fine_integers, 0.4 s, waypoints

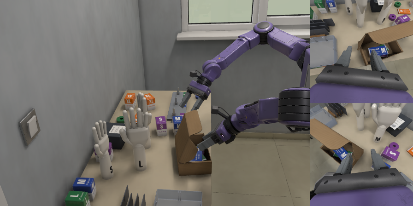R 594 -166 183, 50 55 -66, 79 -60 10, 56. L 515 95 178, 72 -16 -68, -29 -95 -9, 56. Base. Camera 507 1106 896, 16 -87 -47, -99 -15 -6
59358,-16569,18330,-23343,-12205,-11113,5631,51542,9488,17752,28056,-4819,12420,5644,0,0,0

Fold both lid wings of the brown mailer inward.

57420,-15531,15107,-23268,-11841,-13601,5631,52473,10271,15811,26648,-7218,14301,5644,-1,0,0
